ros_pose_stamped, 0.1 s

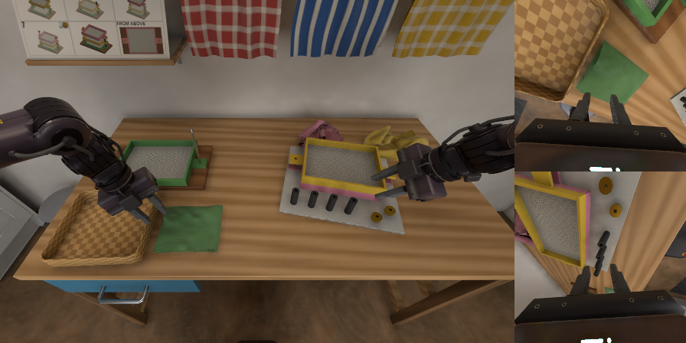R 480 -298 170, 31 42 -85, -94 0 -34, 36. L 442 259 108, -1 -26 -97, 48 -85 22, 36. Base. Head 0 47. Camera 134 0 596, 68 0 -73, 0 -100 0
right_pose: {position: {x: 0.4802, y: -0.2976, z: 0.1698}, orientation: {x: -0.708, y: 0.652, z: 0.030, w: 0.269}}
right_gripper: {position: 0.0357}
left_pose: {position: {x: 0.4419, y: 0.2588, z: 0.1080}, orientation: {x: 0.961, y: 0.246, z: -0.037, w: 0.123}}
left_gripper: {position: 0.0356}
base: {forward: 0.0000, left: 0.0000, turn_left: 0.000}
head: {pan: -0.001, tilt: 0.820}

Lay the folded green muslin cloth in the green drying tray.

left_pose: {position: {x: 0.4471, y: 0.2278, z: 0.1035}, orientation: {x: 0.976, y: 0.190, z: -0.026, w: 0.099}}
base: {forward: 0.0000, left: 0.0002, turn_left: 0.000}
